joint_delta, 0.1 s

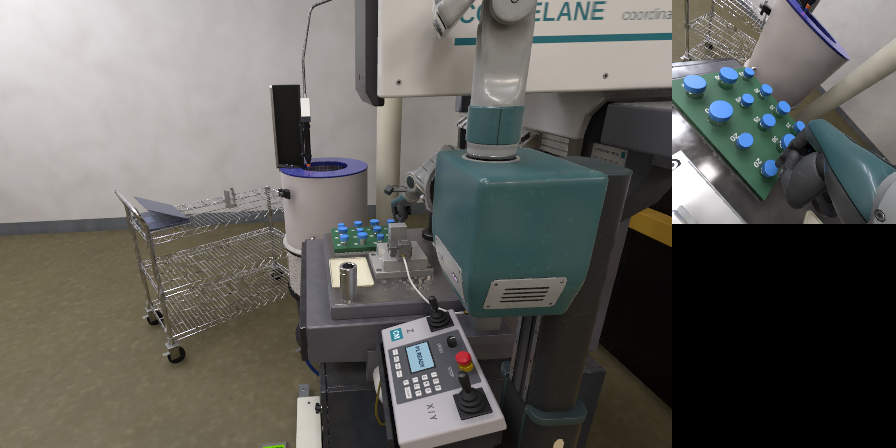R joints -44 32 83 86 44 -68 8, 35 -753 90, 0 0 -100, 30 -96 0, 0, tips 21 45 80, 17 47 124, 6 43 75, -10 40 67, -22 39 60. Torso joints 789. Base. Camera 293 559 610, -2 -93 -36, -100 3 -3

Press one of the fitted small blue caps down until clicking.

R508494489489495517494500t501500500i500500500m500500500r500500500l500500500 B500500500
